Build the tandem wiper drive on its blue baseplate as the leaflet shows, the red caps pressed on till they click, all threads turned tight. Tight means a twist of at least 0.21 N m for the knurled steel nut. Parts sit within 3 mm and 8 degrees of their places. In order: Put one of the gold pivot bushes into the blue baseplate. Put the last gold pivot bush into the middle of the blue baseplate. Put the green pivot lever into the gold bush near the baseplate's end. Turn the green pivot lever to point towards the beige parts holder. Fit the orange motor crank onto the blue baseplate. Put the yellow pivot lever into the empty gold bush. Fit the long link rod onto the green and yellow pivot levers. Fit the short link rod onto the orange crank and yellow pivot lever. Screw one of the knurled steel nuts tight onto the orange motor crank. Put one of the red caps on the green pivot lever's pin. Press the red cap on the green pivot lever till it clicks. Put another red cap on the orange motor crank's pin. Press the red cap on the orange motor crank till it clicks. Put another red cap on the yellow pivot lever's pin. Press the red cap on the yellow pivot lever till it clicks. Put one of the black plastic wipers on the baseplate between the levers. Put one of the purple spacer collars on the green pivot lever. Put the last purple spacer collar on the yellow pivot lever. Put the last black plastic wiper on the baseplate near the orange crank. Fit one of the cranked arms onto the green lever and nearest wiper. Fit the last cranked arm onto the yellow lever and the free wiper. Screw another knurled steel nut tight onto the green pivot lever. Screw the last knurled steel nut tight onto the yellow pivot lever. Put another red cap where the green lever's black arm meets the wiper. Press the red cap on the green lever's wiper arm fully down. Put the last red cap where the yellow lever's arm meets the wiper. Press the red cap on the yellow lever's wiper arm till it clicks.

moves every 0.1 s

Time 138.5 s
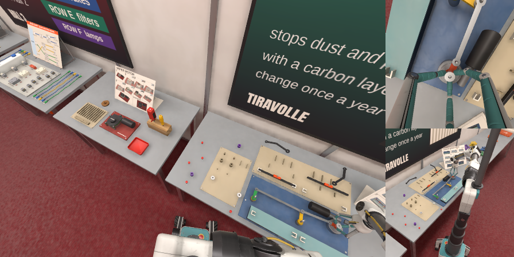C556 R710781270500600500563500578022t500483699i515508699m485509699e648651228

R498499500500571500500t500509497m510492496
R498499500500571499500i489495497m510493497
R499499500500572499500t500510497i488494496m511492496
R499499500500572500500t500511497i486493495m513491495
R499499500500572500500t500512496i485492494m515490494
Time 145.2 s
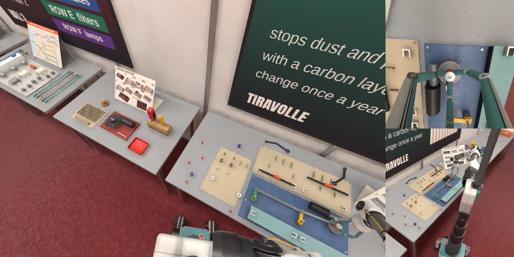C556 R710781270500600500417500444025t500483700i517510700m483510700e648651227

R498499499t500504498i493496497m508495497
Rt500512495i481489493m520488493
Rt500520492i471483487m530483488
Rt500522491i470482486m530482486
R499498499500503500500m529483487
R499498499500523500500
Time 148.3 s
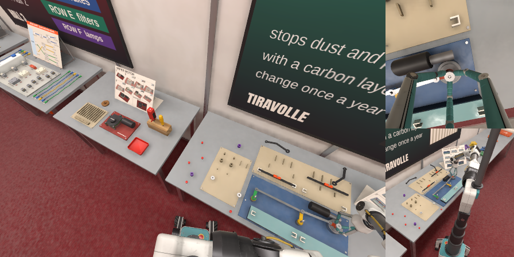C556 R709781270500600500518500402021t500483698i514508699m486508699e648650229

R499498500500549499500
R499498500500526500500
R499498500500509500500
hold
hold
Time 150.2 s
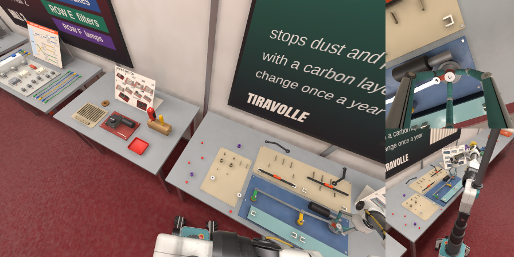C556 R709781270500600500527500404033t500478699i520512700m480512699e648650229

R498498499500427500500i501500500
R499498499501426500500
R499498499501426500500
R499498499500426500500
R498498499500427500500
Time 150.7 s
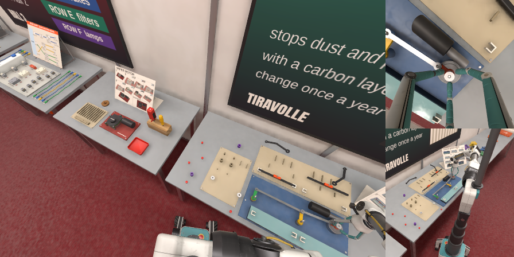C556 R710781270500600500597500477034t500477700i520512700m480512699e648650228

R498499500500427500500
R498498500500427500500
R498498499500426500500
R498498499500426500500
R499498499500426500500
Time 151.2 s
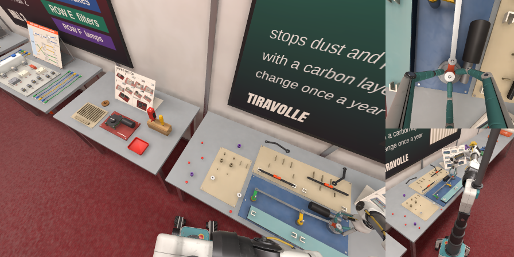C556 R709781270500600500567500574034t500477700i521512700m480512699e648651228

R499498499500427500500
R499498499500427500500
R499498499500427500500
R498498500500426500500
R498498500500426500500
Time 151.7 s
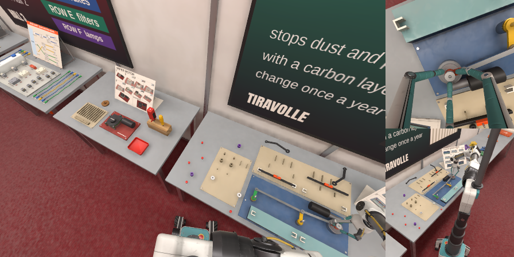C556 R709781270500600500477500597034t500477700i521512700m480512699e648651228

R498498499500426500500
R498499499500427500500
R498499499500427500500
R498498500500427500500
R499498500501426500500
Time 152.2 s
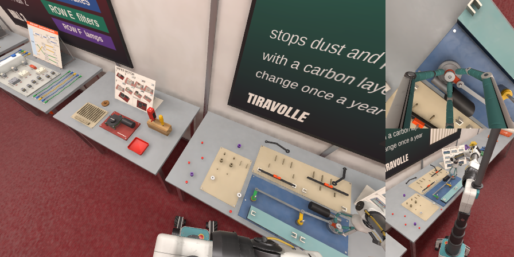C556 R709781270500600500401500516034t500477700i521512700m480512699e648651228

R499498499501426500500
R499498499500439500500
R498498499500462500500
hold
hold
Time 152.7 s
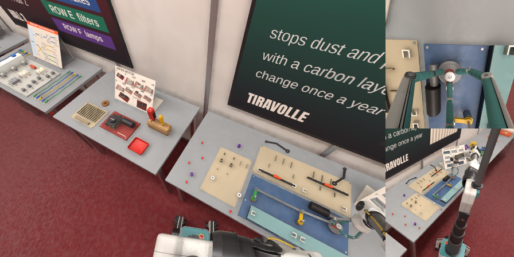C556 R709781270500600500417500444034t500477700i521512700m480512699e648651228

hold
hold
Rt500503500i497498500m501499501
Rt500505500i496497500m503498501
Rt500505500i496497500m504498500
Rt500505500i495497500m505497500
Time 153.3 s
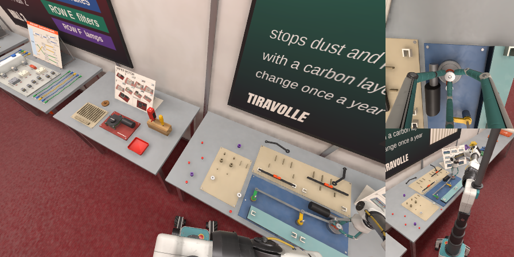C556 R709781270500600500417500444026t500482700i517510700m483510700e648651228

Rt500505500i499500500m505497500
Rt500501500i499499500m501500500
Rt500509496i488493495m511494495
Rt500516494i478487491m520488491
R498499499500504500500t500517494i478487491m521488491
R499498499500524499500
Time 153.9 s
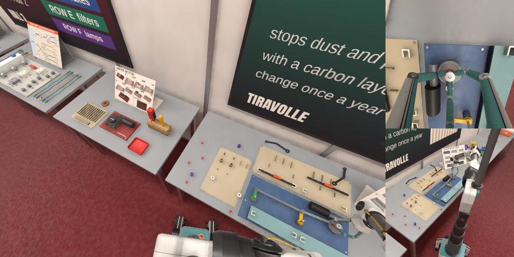C556 R709781270500600500416500446021t500484699i515509699m486509699e648651228

R498498499500547499500i480487492m519488492
R499498499500564499500m518487492
R499498499500571500500
R499498499500573500500
R498498499500573500500t500518494i476486490m521485491
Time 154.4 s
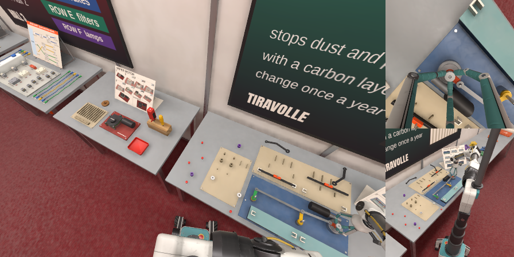C556 R709781270500600500406500535021t500484699i515509699m486510699e648651228

R498498499500573500500t500520492i473485488m524483489
R498498499500574500500t500523491i471483486m526481487
R499498499500574500500t500520493i475486489m522484490
R498498500500574499500t500521492i473484488m525482488
R498498500500574499500t500522492i472483487m526481488
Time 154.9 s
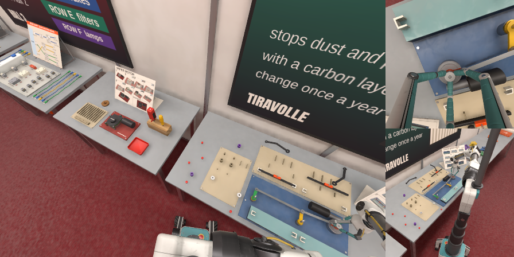C556 R709781270500600500486500599021t500484699i515509699m486509699e648651228

R498498500500574500500
R499498499500573500500
R499498500500573500500
R499498500500573500500
R499498500500574500500t500520493i474485489m522482489
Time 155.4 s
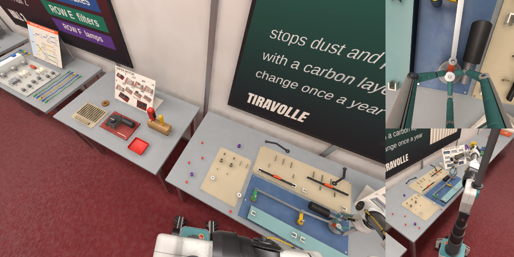C556 R709781270500600500580500560021t500484699i515508699m486509699e648651229

R499498499500574499500t500523491i472483487m525481487
R498498499500574499500
R498498499500574499500e501510498
R498498499500574500500
R499498500500574500500
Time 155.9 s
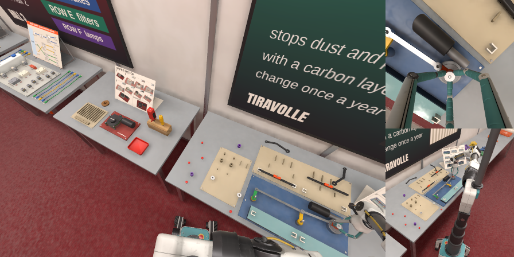C556 R709782270500600500591500459021t500484699i515508699m486508699e648651228

R499498500500574500500
R499497500500574499500t500521493i475485489m522483489
R498498500500573499500t500523492i473483488m526481488
R499498499500573499500i473482487m526481487
R499498499500570500500
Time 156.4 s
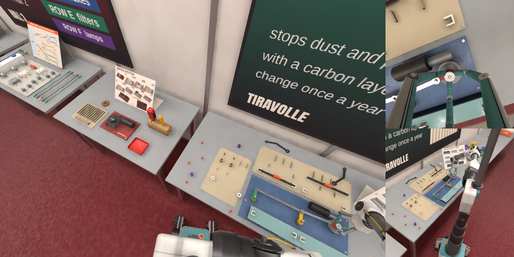C556 R709782270500600500508500400021t500484699i514508699m485508699e648651228

R499498499500550500500
R499498500500527500500
hold
hold
hold
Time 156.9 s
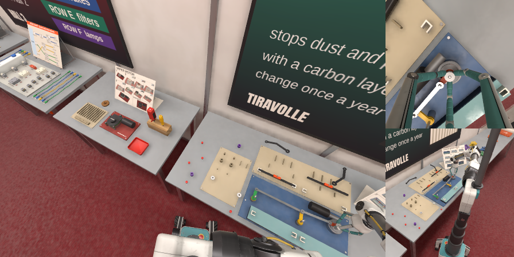C556 R710782270500600500474500403021t500484699i514509699m485509699e648652228

hold
Rt500512497i486490495m513490495
Rt500499500i500500501m500500501
Ri501500500m499500500
R498498499t500498500i501501500m499500500
Rt500498500i501500499m499500499
R498498499t500497499i502501499m499501499
Rt500498499i502501499m498501499
Rt500499500i502501500
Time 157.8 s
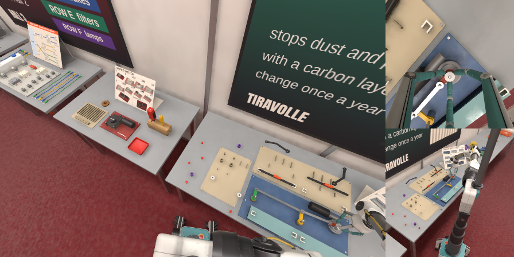C556 R710782270500600500474500403028t500480698i517510699m482510699e648651228

R498498499500488500500t500499501i502501501
R498499499500465500500t500498501m499501501
R498499499500444500500
R498498499500432500500i501500500
R498498499501428500500
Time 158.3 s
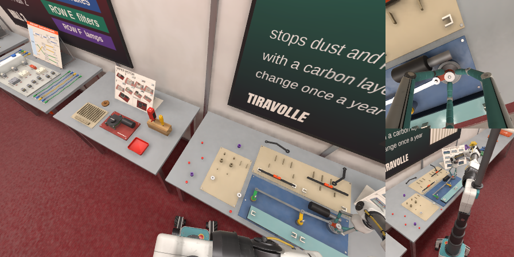C556 R709782270500600500525500403033t500477699i520512700m480512700e648652228

R499498500501427500500
R499498500501427500500
R499498500500427500500
R498498499500427500500
R498498499500427500500
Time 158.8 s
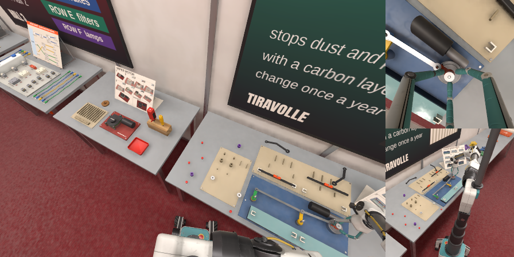C556 R710782270500600500597500475034t500477699i520512700m480512700e648652228

R498498499500427500500
R498498499500427500500
R498498499500427500500
R499498499500427500500
R499498500500427500500
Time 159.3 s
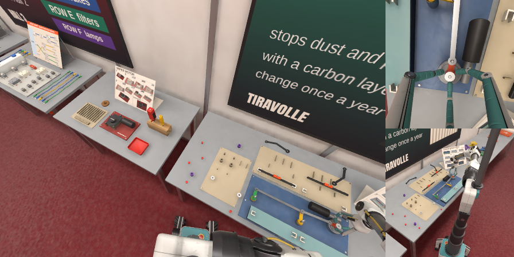C556 R709782270500600500569500573034t500477699i520512700m480512700e648652228

R499498500500427500500
R498498499500427500500
R498498499500427500500
R498498499500426500500
R498499499500426500500
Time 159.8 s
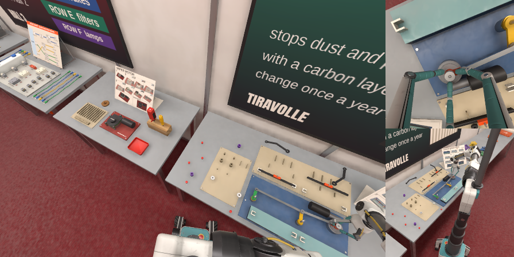C556 R709781270500600500470500595034t500477699i520512700m480512700e648652227

R498499499500427500500
R499498499500427500500
R499498500500427500500
R499498500500427500500
R498498499500427500500
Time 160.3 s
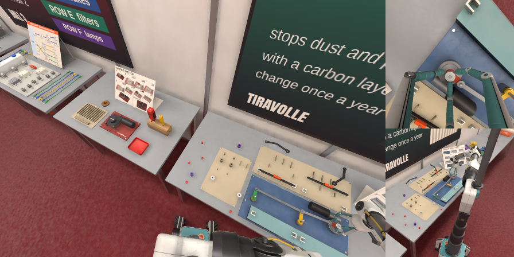C556 R710782270500600500402500520034t500477699i520512700m480512700e648652227

R498498499500427500500
R498498499500439500500
R498498499500462500500
hold
hold
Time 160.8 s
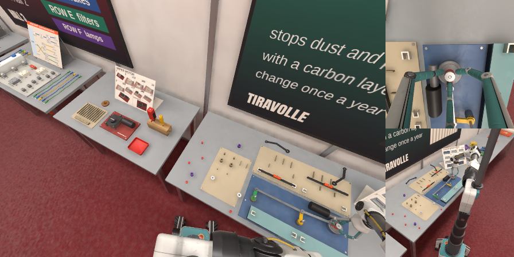C556 R709782270500600500415500447034t500477699i520512700m480512700e648652227

hold
hold
Rt500502500i497499500m502498500
Rt500504500i496497500m504497500
Ri496497500m504497500
Rt500504500i496497500m504498500
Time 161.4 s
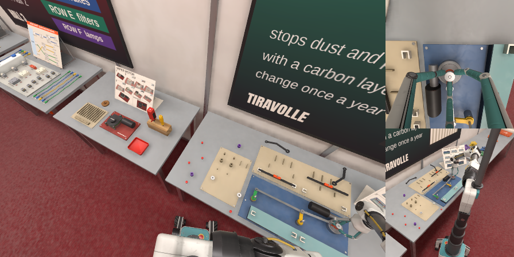C556 R709782270500600500415500447025t500482699i517509700m484509700e648652227

Rt500504501i499500500m501500500
hold
Rt500507497i489494496m511494496
Rt500515494i477487491m522487491
R498499499500504500500t500522490i469482485m531482485
R499498499500524500500i471482486m529483486
R499498500500548500500i472482487
R499498499500566499500t500521492m527482487
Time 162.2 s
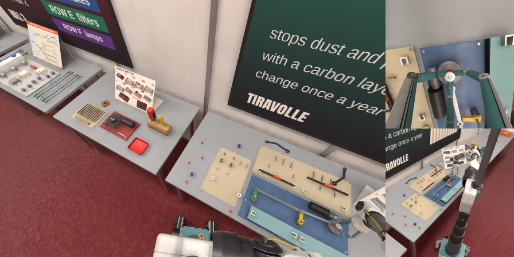C556 R709782270499600500405499467021t500484698i514509699m486510699e648652227

R498498499500573499500m527481487
R498498499500575499500
R499498499500576500500
R499498499500576500500
R499498499500576499500
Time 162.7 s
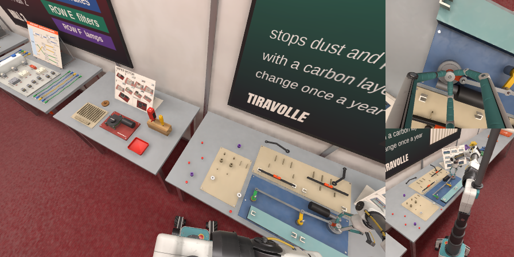C556 R709782270499600500427500568021t500484698i515509699m486510699e648652228

R499498499500576499500
R499498499500576499500m526480487
R499498499500576500500
R499498499500576500500
R499498499500576500500
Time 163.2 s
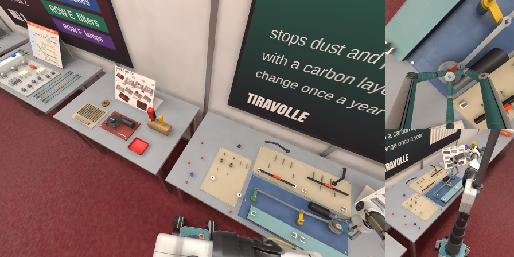C556 R709782270500600500528500596021t500484698i515508699m487509699e648652228

R498498499500574499500
R498498499500563499500
R498498499500550500500
R498498499500540500500i471485487m525480488
R498498499500536500500
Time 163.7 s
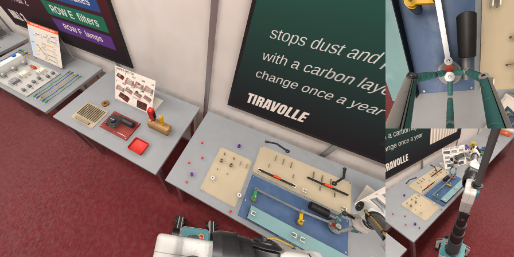C556 R709782270500600500592500540021t500483698i515507699m487509699e648651228

R498497500500535500500
R498497500500535500500
R498498500500535500500i470486487m523478488
R498498500500534500500
R498498500500527500500i468488487m521476488
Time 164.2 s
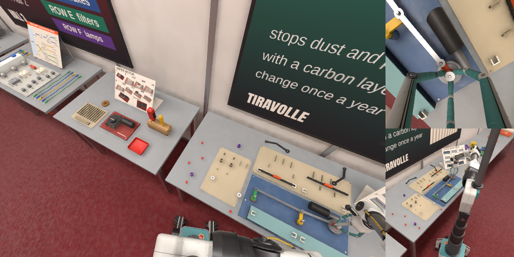C556 R709782270500600500600500491021t500483698i516506699m488511699e648651228

R498498500500520500500
R498498499500495500500i467490487m520474488
Ri467491487m519473488
hold
hold
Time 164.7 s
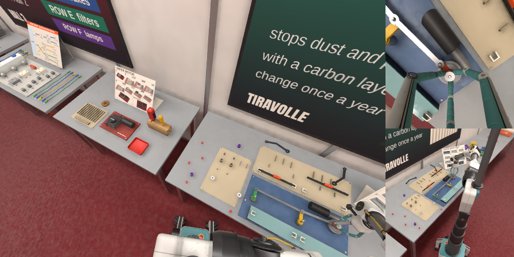C556 R709782270500600500599500487021t500483698i515507699m488510699e648651228

Ri468490487m520473487
R498498499500503500500
R498498499500511500500m520472487
R498498499500519500500
R498498499500523500500t501522492i468490487m519471487
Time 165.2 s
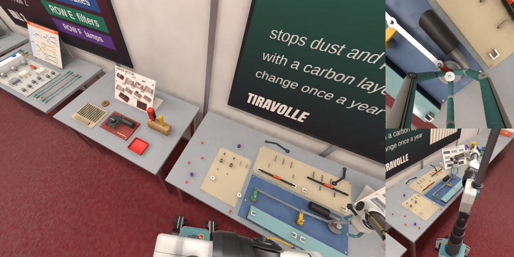C556 R709782270499600500598501479021t500483698i515507699m488510699e648651228

R497498500500522500500
R497498500500515500500t501522492i467491487m518470487
R498498500
Rt501520493i467489486m519498494
Rt500515494i474484487m519508495
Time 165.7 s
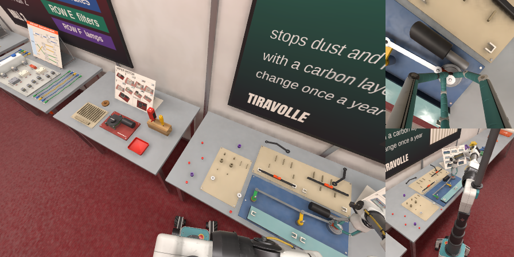C557 R709782271499600501592501460014t500490696i508510698m494485692e648652227

hold
Rt500513495i477483488
R500494493
R499489495
R498485497
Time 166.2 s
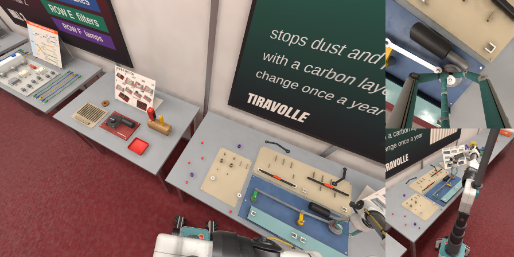C557 R709782271499600501591501459012t500491696i509510698m493486692e648651227

R498481498499500499500t500513495
R497484498t500513496i475482488m522502494
Rt500512496m523500493
Rt500489505i517502508m496516506
Rt500494505i513500508m501513506
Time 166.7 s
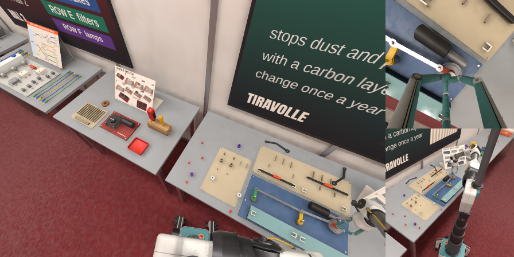C556 R709777272500600500591500459004t500496695i491502693m492491694e648648228

Rt500496504i511499507
hold
R498498499t500505500m504498500
Rt500496500i507504500m496503500
Rt500489500i512507500m491506500
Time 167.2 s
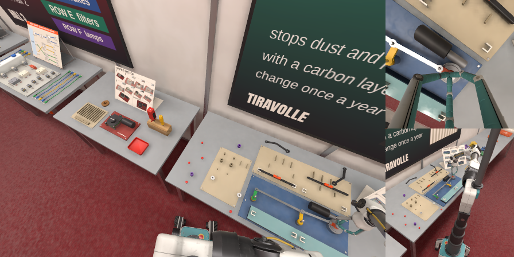C556 R709777272500600500591500459006t500490700i507504700m492504700e648648228

Rt500484500i516509500m486509500
Rt500488500
hold
hold
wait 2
R498498499500497500500
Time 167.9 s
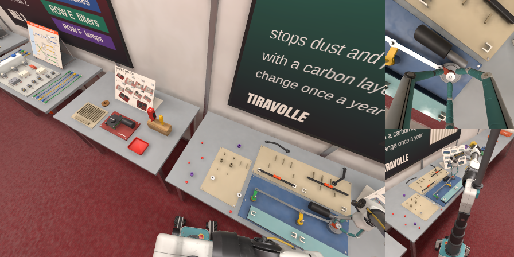C556 R709777272500600500591500459036t500476700i521512700m479512700e648648228

R498498499500489500500
R499498498500478500500
R499498497500467500500
R500498496500457500500
R500498496501451500500
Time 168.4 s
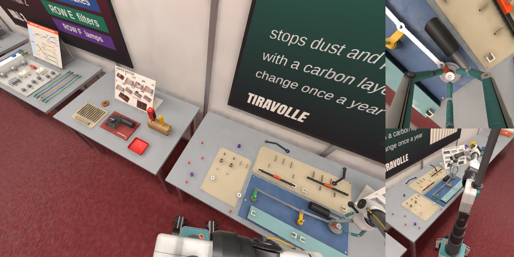C556 R709777272499600500600501492036t500476700i521512700m479512700e648648228

R500497496501450500500
R500497496501452500500
R499499497500460499500
R499503497500471499500
R498508498500483500500
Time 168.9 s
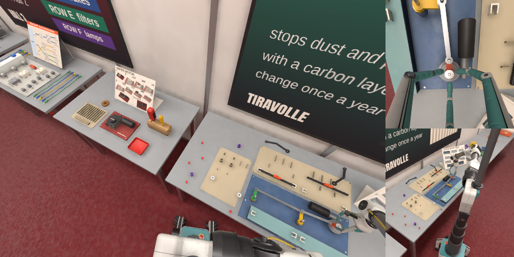C556 R709777271500600500585500553036t500476700i521512700m479512700e648648227

R498512498500492500500
R498512499
R498508499
hold
hold
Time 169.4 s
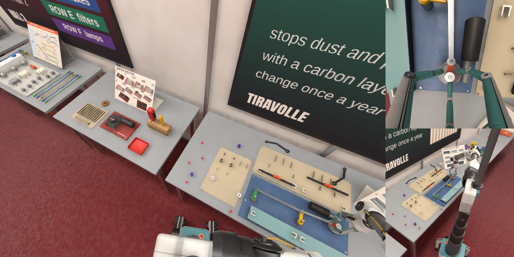C556 R709782270500600500581500559036t500476700i521512700m479512700e648651228

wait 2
Rt500503500i497498500m503498500
Rt500505500i495497500m505497500
Rt500505500i494497500
Rt500505500i494497500m505497500
Rt500505500i494497500m501499500
